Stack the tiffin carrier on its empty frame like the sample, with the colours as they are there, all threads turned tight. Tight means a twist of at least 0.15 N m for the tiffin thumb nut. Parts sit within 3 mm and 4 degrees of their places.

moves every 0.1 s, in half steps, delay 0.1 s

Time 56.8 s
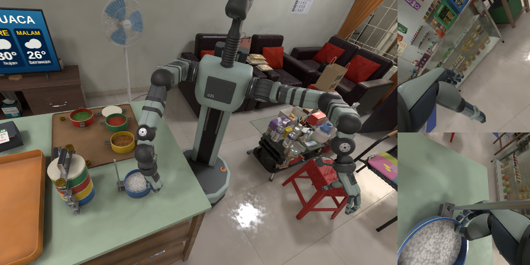C541 R475689368461592507586539468014t512526604i521553605m504552605r492535549e476599432 L644644345502600495455505589080t513510603i518411604m503411605r489410602e652597432

Rr500499505
Rr500499504
Rr500500504
Rr500500502
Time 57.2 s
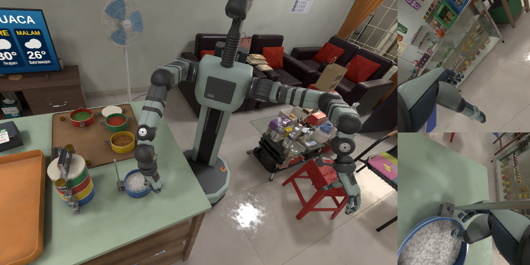C541 R475689368461592507586539468028t512519605i520560605m505560605r492534554e476599432 L644644345502600495455505589080t513510603i518411604m503411605r489410602e652597432

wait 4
R499498501
hold
hold
R493502484
R486502469
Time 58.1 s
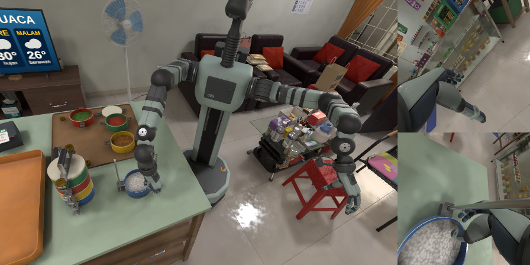C541 R475689367461592507586539468029t512518605i520560605m505560605r492534555e476599432 L644644345502600495455505589080t513510603i518411604m503411605r489410602e652597432

R486502469
R490500476
R499500484
R501498493
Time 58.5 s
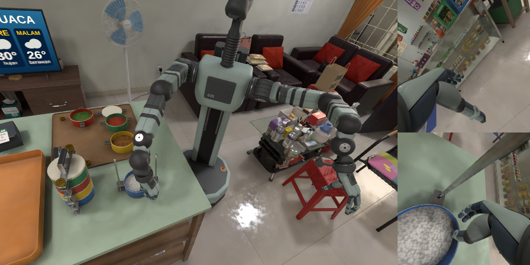C541 R473690360461592507586539468030t514517605i520560605m505560605r492534555e476612430 L644644344502600495455505589080t513510603i518411604m503411605r489410602e652597432

R501498499
Rt498502499
R500496511t498503499
R500492520t498503499
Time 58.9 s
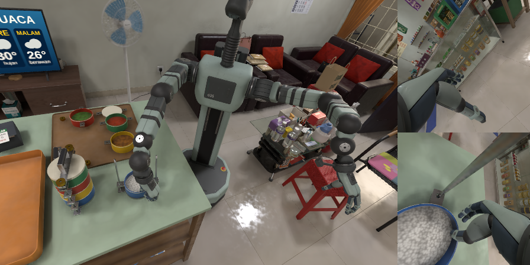C541 R473690359461592507586539468030t514517605i520560605m505560605r492534555e477613430 L644644344502600495455505589080t513510603i518411604m503411605r489410602e652597432

R497492517
Rt500500501
Rt500499500
hold
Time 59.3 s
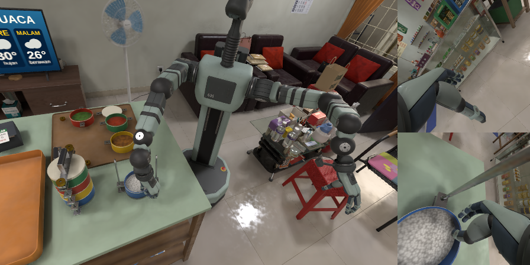C541 R473689361461592507586539468028t512519605i520560605m505560605r492534555e476608431 L644644345502600495455505589080t513510603i518411604m503411605r489410602e652597432

hold
hold
R503498517
R508498528
R510498530
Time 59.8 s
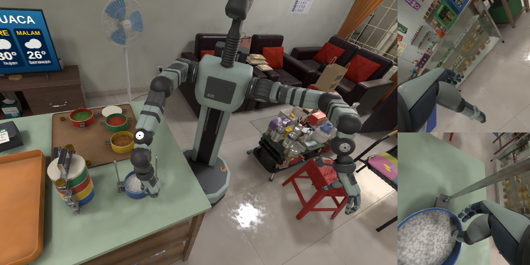C541 R473689363461592507586539468029t512519604i520560605m505560605r492534555e476606431 L644644344502600495455505589080t513510603i518411604m503411605r489410602e652597432

R510498524
R506498514
hold
hold
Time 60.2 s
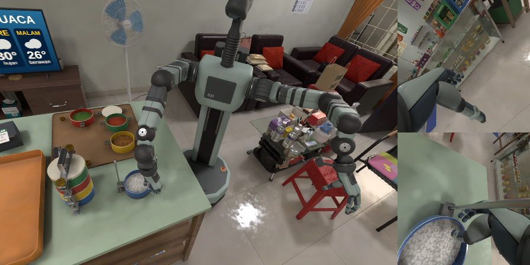C541 R475688367461592507586539468029t512519604i520560605m505560605r492534555e476600432 L644644345502600495455505589080t513510603i518411604m503411605r489410602e652597432

Rt501501500i500498500m500498500
Rt501504500i500495500m500495500
Ri500495500
Rt500504500i500495500m500495500
Rt500503500i500495500m500495500
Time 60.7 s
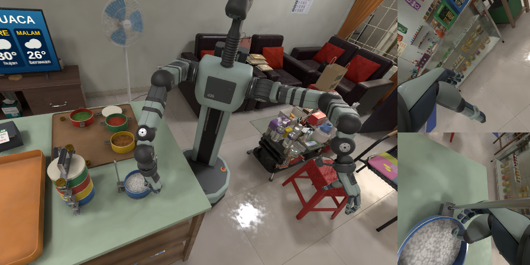C541 R475689367461592507586539468021t513522604i520555605m505556605r492534555e476600432 L644644345502600495455505589080t513510603i518411604m503411605r489410602e652597432

Rt500503500i500495500m500495500
Rt500503501i500494500m500495500
Rt500503501i500494500m500495500
Rt500504500i500494500m500495500
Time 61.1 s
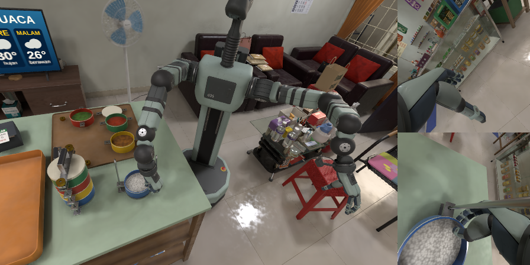C541 R475689367461592507586539468011t513525605i520549606m505549605r492534555e476600432 L644644344502600495455505589080t513510603i518411604m503411605r489410602e652597432

Rt500506500i500494500m500495500
Rt500506500i500498500m500495500
Rt500505500i499499499
Rt500505500i499500499
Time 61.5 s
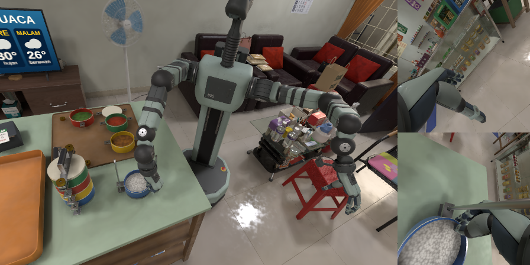C541 R475689367461592507586539468001t513531605i520544606m505544606r492534555e476600432 L644644344502600495455505589080t513510603i518411604m503411605r489410602e652597432

Rt501510496i499493497m500496497r500500499
Rt502519492i498489496m500492495r500500497
Rt503526487i496486494m499489493
Rt503525488i496488495
Rr500500498
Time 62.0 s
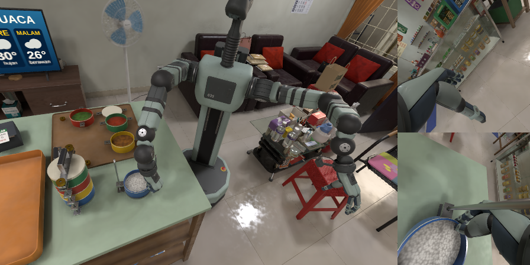C541 R475689367461592507586539468000t513532605i521541605m506543605r492534553e476600432 L644644344502600495455505589080t513510603i518411604m503411605r489410602e652597432

Rr500500498
Rr500500498
hold
Rr500500498
